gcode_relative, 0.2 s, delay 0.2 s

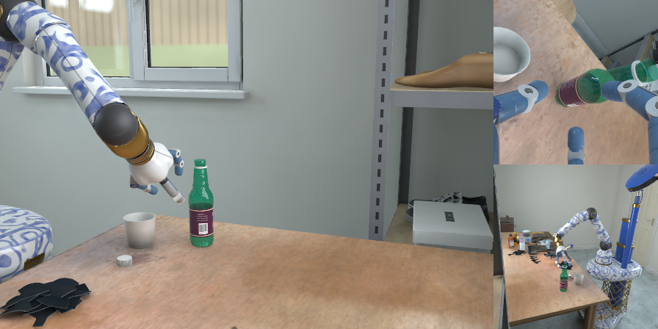R 498 161 907, -5 79 -62, 94 24 23, 58, tips 0 -39 147, 32 19 147, -31 18 147. Camera 1057 -810 1174, -36 91 -20, 93 37 0

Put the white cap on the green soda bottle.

G91 G1 X-16.6 Y-8.5 Z-16.1 A-5.9 B-4.8 C9.4 S42.7
M100 (thumb) 0.0 0.1 -0.5
M100 (index) -0.1 0.4 -0.7
M100 (middle) 0.2 0.3 -0.7
